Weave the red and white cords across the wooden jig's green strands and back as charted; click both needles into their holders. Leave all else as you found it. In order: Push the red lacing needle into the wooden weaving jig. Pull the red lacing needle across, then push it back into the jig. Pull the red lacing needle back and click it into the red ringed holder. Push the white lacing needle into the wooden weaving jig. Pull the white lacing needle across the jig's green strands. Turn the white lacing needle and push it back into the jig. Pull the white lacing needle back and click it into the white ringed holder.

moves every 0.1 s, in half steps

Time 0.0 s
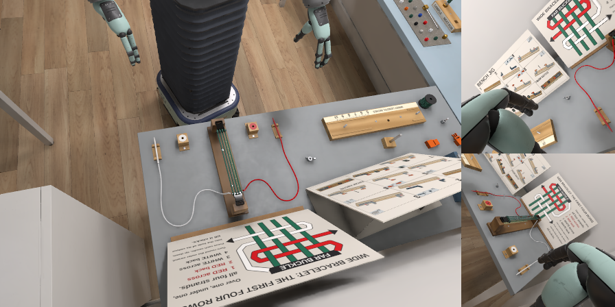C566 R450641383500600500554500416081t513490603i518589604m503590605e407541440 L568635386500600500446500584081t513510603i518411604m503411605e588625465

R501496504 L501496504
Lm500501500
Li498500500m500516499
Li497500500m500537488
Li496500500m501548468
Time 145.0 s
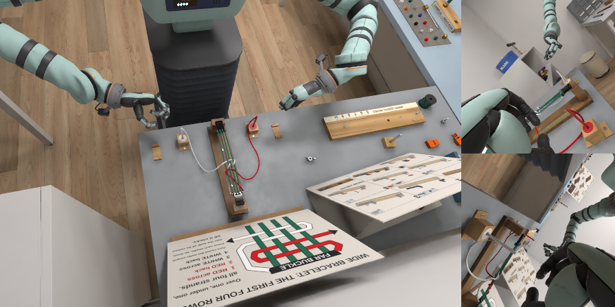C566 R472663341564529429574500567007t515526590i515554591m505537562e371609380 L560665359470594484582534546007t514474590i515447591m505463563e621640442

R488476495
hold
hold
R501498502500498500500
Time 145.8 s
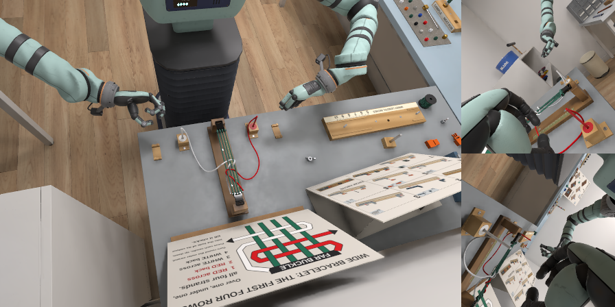C566 R471660340566530431572500569007t515526590i515554591m505537562e370605381 L560665360470594484582534546007t514474590i515447591m505463563e621640442

hold
hold
hold
hold
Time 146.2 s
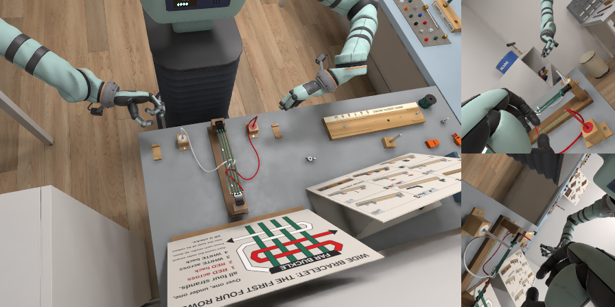C566 R471660340566530431572500569007t515526590i515554591m505537562e371605381 L560665360470594484582534546007t514474590i515447591m505463563e621640442

hold
hold
hold
hold
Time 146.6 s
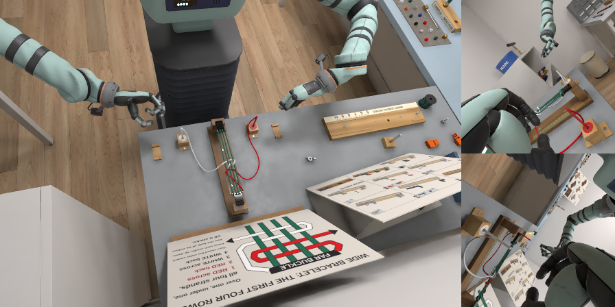C566 R471660340566530431572500569007t515526590i515554591m505537562e371605381 L560665360470594484582534546007t514474590i515447591m505463563e621640442

done
